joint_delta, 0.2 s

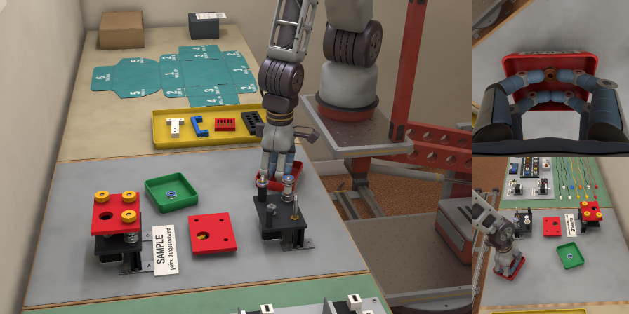R joints -48 25 132 0 23 -14, 567 296 803, -1 -1 -100, 46 89 -1, 16, tips 18 -16 132, 18 16 131, -18 7 131, -18 -7 131. Torso joints 342. Camera 839 1392 1502, -14 -86 -50, -99 16 0

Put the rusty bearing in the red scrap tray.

R500499500500500500506t500496499i500503499m500512500r500488500
